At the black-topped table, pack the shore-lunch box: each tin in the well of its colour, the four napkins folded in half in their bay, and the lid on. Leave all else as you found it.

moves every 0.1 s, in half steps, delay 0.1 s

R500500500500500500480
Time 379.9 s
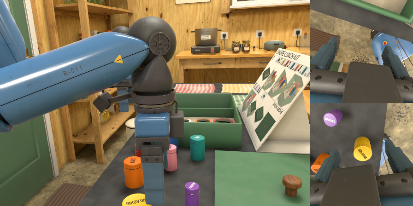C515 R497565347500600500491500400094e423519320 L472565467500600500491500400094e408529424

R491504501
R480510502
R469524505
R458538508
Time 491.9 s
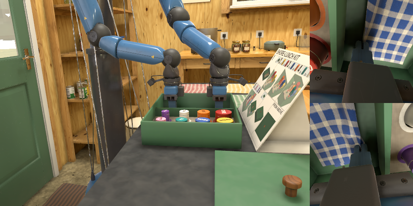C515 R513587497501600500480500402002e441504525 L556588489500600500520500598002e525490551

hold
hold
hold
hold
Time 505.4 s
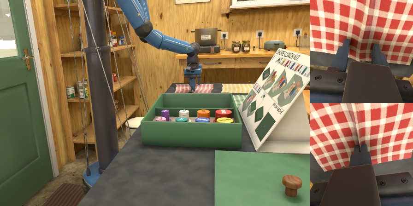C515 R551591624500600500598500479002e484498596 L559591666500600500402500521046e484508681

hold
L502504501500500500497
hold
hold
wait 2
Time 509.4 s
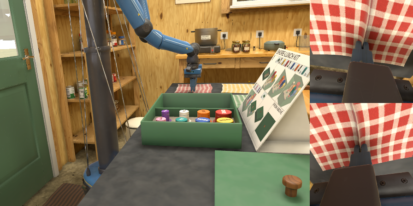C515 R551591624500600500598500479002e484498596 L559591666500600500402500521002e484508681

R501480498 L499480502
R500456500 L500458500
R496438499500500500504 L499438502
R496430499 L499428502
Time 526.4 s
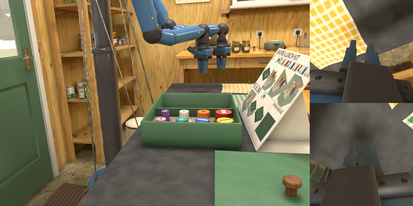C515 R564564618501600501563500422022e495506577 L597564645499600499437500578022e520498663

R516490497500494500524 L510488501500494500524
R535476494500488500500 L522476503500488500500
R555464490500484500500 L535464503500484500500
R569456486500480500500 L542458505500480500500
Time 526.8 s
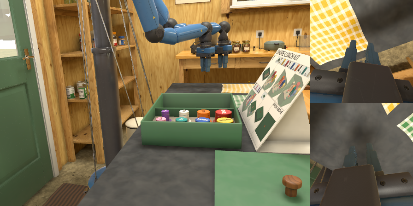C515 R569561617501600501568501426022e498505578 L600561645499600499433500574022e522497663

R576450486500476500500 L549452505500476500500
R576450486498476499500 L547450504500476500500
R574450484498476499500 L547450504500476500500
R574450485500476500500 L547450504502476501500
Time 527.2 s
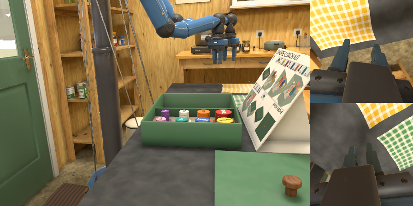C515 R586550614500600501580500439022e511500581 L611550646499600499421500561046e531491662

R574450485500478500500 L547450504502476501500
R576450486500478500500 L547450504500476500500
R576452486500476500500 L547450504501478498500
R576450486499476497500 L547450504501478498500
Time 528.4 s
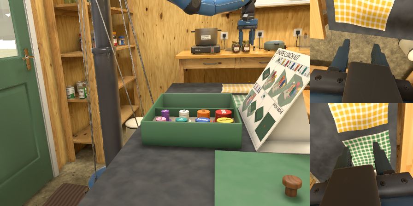C515 R621527607500600501596500473046e544473585 L633528649499600500404499527046e554466661

hold
R500506500 L500504500
R500514500e500514500 L500514500e498516499
R498524499e500526500 L500522500e498530499
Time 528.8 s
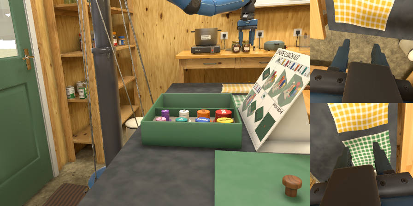C515 R621528607500600501596500473046e544473585 L632528649499600500404500527046e554466661

R498530499e500534500 L498532499e498536499
R500538500e500536500 L500538500e500536500
R500548500e500538500 L500548500e500540500
R500550500e500540500 L500548500e500540500
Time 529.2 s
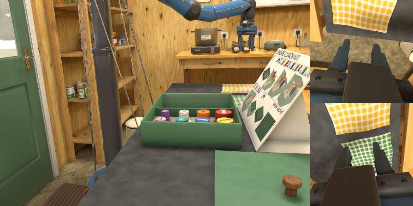C515 R621536607500600501596500473046e544480585 L632537648499600500404500527046e554474661

R500542500e500538500 L500542500e500540500
R498536499e500538500 L500536500e500540500
R498536499e500538500 L500536500e500540500
R500536500e502538501 L500536500e500540500
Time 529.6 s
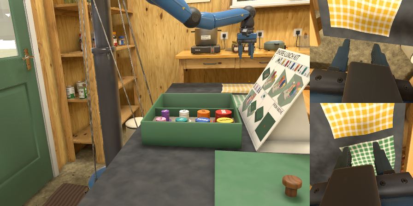C515 R621546607500600501596500473046e544489585 L632546649499600500404500527046e554482661

R500538500e502540501 L500538500e500542500
R500540500e500540500 L500540500e498542499
R498540499e500540500 L500540500e498542499
R498540499e500540500 L500540500e500542500
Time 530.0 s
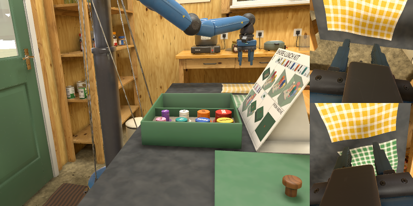C515 R621555607500600501596500473046e544498585 L632555649499600500404500527046e554491661

R500542500e500540500 L498542499e500542500
R499538502e501540503 L498538499e498542499
R499538502e499540502 L500538500e500542500
R500540500e500540500 L500540500e500542500
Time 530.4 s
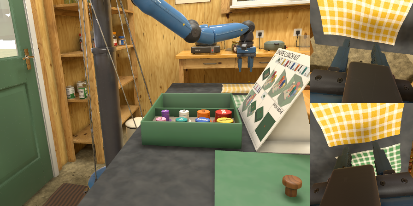C515 R621564607500600501596500473046e544507585 L632564648499600500404500527046e554501661

R498540499e500540500 L500540500e500542500
R498538499e500540500 L500538500e500542500
R498540499e500540500 L500540500e500542500
R500540500e502540501 L500540500e500542500
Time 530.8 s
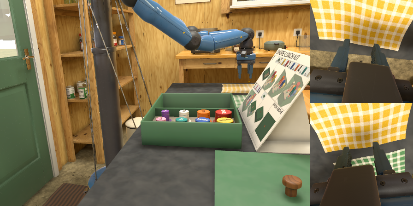C515 R621573607500600501596500473046e544517585 L632574649499600500404500527046e554510661

R500540500e502540501 L500540500e500542500
R500540500e500540500 L500540500e498544499
R500538500e500540500 L498538499e498544499
R500532500e500540500 L498532499e498542499
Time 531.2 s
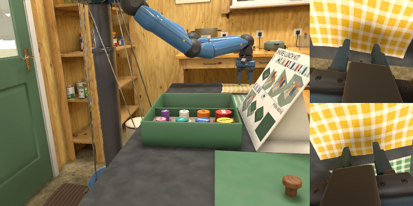C515 R621582607500600501596500473046e544526585 L632583649499600500404500527046e554519661

R498524499e502536501 L500524500e500538500
R498516499e500522500 L500516500e500524500
hold
hold
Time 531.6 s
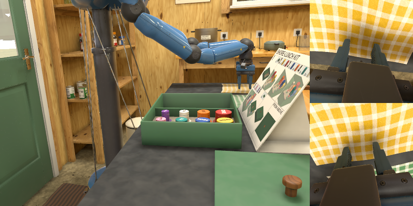C515 R621587607500600501596500473046e544533585 L632587648499600500404499527046e554527661

hold
hold
hold
R500510500
R500518500
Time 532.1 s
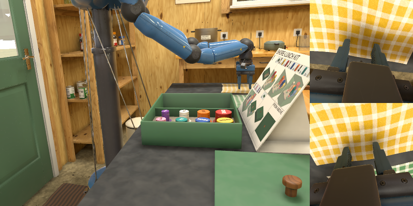C515 R621587607500600501596500473046e544533585 L632587648499600500404500527046e554526661

R500518500
R500514500
R500510500
R500508500
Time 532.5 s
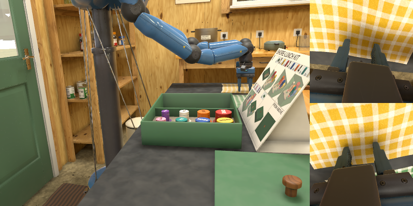C515 R621591607500600501596500473046e544533585 L632587648499600500404499527046e554526661

hold
hold
hold
R500508500500500500497
hold
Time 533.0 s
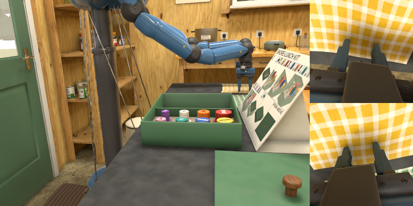C515 R621591607500600501596500473046e544533585 L632587648499600500404500527046e554526661

hold
hold
R500508500500500500497
hold
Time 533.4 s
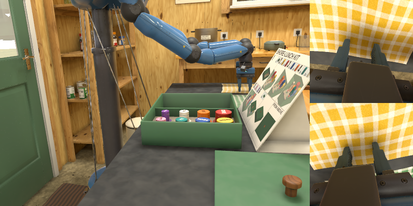C515 R621591607500600500596500473042e544533585 L632587648499600500404500527046e554526661

R500508500500498500497
hold
R500508500500500500497
hold
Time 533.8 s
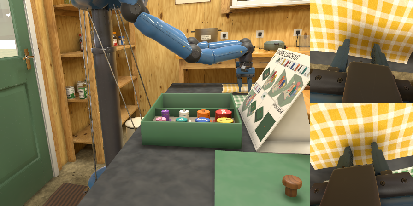C515 R621591607500600500596500473040e544533585 L632587648499600500404500527046e554526661

R500508500500500500497
hold
R498508499500500500497
hold
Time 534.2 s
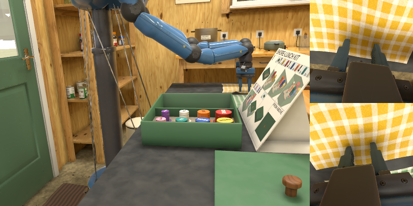C515 R621591607500600500596500473036e544533585 L632587648499600500404500527046e554526661

R500508500500500500497
hold
R500508500500500500497
hold
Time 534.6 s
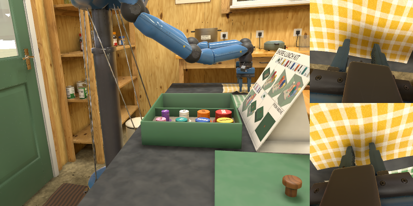C515 R621591607500600500596500473030e544533585 L632587648499600500404500527046e554526661

R500508500502500501497
hold
R498508499500500500497
hold
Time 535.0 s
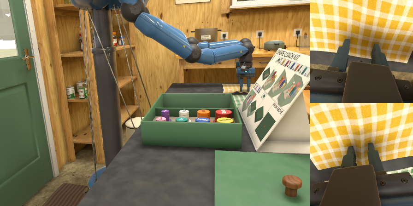C515 R621591607500600501596500473026e544533585 L632587648499600500404500527046e554526661

R498508499500500500497
hold
R500508500500500500497
hold
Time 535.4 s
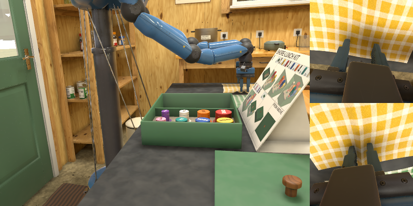C515 R621591607500600500596500473022e544533585 L632587649499600500404500527046e554526661

R501508498500500500497
hold
R501508498500500500497
hold
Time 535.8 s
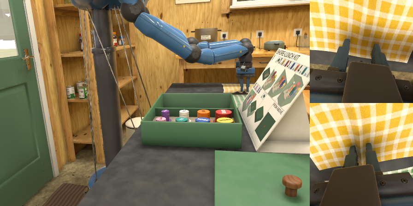C515 R621591607500600500596500473018e544533585 L632587649499600500404500527046e554526661

R498508499500500500497
hold
R500508500500500500497
hold
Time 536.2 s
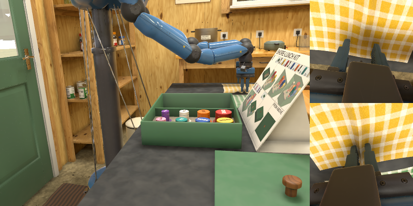C515 R621591607500600500596500473014e544533585 L632587648499600500404500527046e554526661

R501508498500500500497
hold
R501508498500500500497
hold
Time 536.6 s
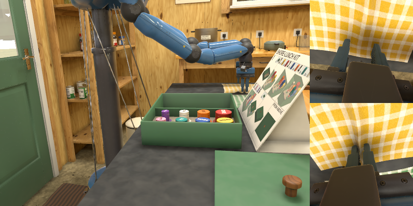C515 R621591607500600500596500473009e544533585 L632587649499600500404500527046e554526661

R498508499500500500497
hold
R501508498500500500497
hold
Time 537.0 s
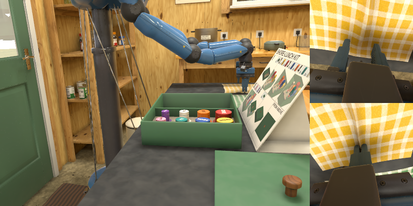C515 R621591607501600500596500473002e544533585 L632587648499600500404500527046e554526661

hold
R501508498500500500507
hold
hold
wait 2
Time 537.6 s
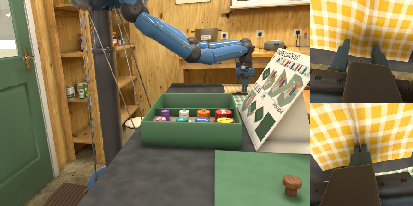C515 R621591607500600500596500473002e544533585 L632587649499600500404500527046e554526661

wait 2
L500510500
L500516500
L500518500
L500514500
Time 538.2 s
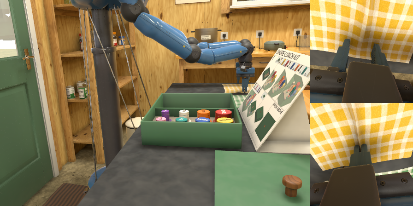C515 R621591607500600500596500473002e544533585 L632589649499600500404500527046e554526661

L500512500
L500510500
hold
hold
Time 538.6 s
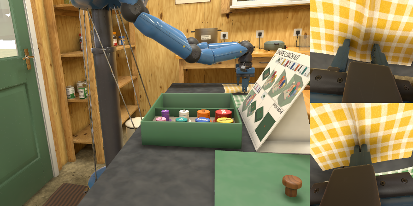C515 R621591607501600500596500473002e544533585 L632591649500600500404500527046e554527661

L502506501500500500497
hold
hold
L500506500499500502497
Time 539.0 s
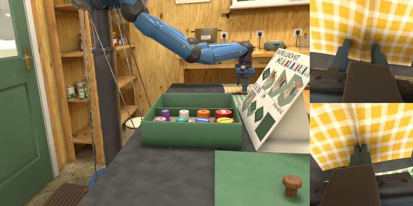C515 R621591607501600500596499473002e544533585 L632591649500600500404500527045e553527661

hold
L500506500500500500497
hold
L500506500499500502497
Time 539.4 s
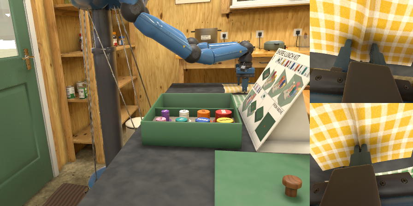C515 R621591607501600500596500473002e544533585 L632591649500600500404500527040e553527661

hold
L500506500500500500497
hold
L500506500499500502497
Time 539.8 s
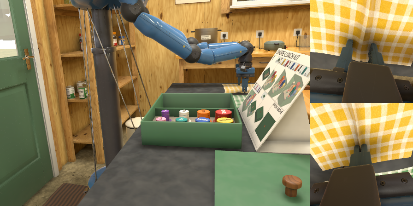C515 R621591607501600500596499473002e544533585 L632591649500600499404500527035e553527661

hold
L500506500500500500497
hold
L500506500499500502497
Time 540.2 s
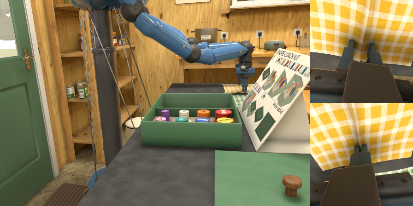C515 R621591607501600500596499473002e544533585 L632591649500600499404500527030e553527661

hold
L500506500500500500497
hold
L500506500499500502497
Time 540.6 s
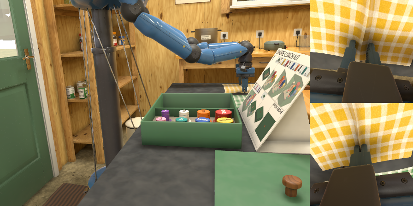C515 R621591607501600500596499473002e544533585 L632591649500600499404500527025e553527661

hold
L500506500500500500497
hold
L500506500499500502497
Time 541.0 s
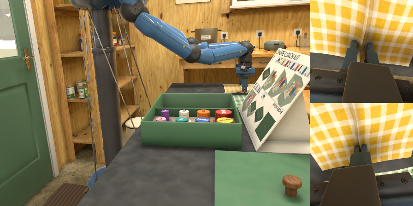C515 R621591607501600500596500473002e544533585 L632591649500600499404500527020e553527661

hold
L500506500500500500497
hold
L500506500499500502497
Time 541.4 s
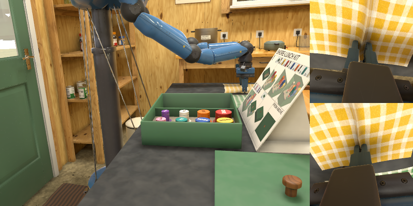C515 R621591607501600500596499473002e544533585 L632591649500600499404500527015e553527661

hold
L500506500500500500497
hold
L500506500501500503497
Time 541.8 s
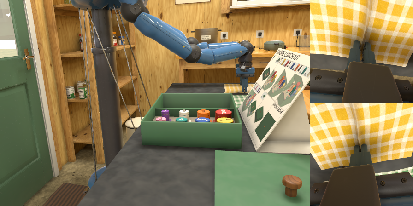C515 R621591607501600500596499473002e544533585 L632591649500600499404500527010e553527661

hold
L500506500500500500497
hold
hold
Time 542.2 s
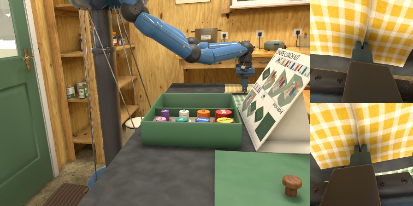C515 R621591607501600500596500473002e544533585 L632591649500600500404500527002e554527661

hold
hold
R501506498 L500504500499500502507
R501498498e498494499 L500498500e500490500
R501488498e498482499 L500486500e500482500
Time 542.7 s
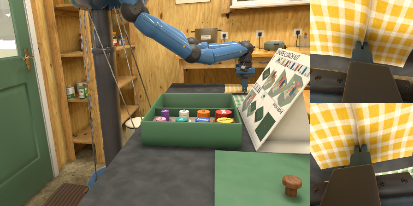C515 R621591607501600500596500473002e544533585 L632591649500600500404500527002e554527661

R500474500e500470500 L500472500e500472500
R497462501e500464500 L498462499e500464500
R497452501e500460500 L498454499e498462499
R498450499e500460500 L498450499e498462499
